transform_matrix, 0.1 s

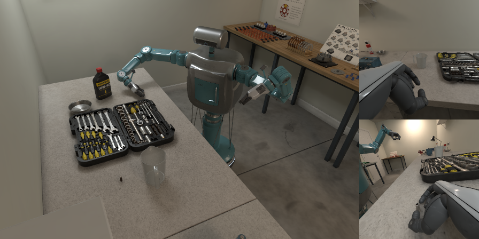R 375 -400 855, -53 55 -65, 72 70 1, 13, tips 18 27 107, 17 67 108, 6 44 74. L 519 390 1139, -5 -61 -79, -100 9 0, 5, tips 18 -32 107, 18 -61 108, 6 -44 74. Base. Camera 1624 753 1807, -68 -46 -57, -56 83 1
right matrix: -0.456 0.717 -0.528 0.375 0.461 0.698 0.549 -0.400 0.762 0.007 -0.648 0.855; gripper: 0.013; thumb: 0.018 0.027 0.107; index: 0.017 0.067 0.108; middle: 0.006 0.044 0.074
left matrix: -0.074 -0.996 -0.054 0.519 -0.787 0.092 -0.610 0.390 0.612 -0.003 -0.791 1.139; gripper: 0.005; thumb: 0.018 -0.032 0.107; index: 0.018 -0.061 0.108; middle: 0.006 -0.044 0.074
base: 0.000 0.000 0.000

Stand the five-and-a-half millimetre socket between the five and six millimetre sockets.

right matrix: -0.528 0.689 -0.497 0.375 0.474 0.725 0.500 -0.401 0.705 0.029 -0.709 0.856; thumb: 0.018 0.026 0.106; index: 0.018 0.066 0.107
left matrix: -0.074 -0.996 -0.054 0.519 -0.787 0.092 -0.610 0.390 0.612 -0.002 -0.791 1.139; index: 0.019 -0.061 0.108
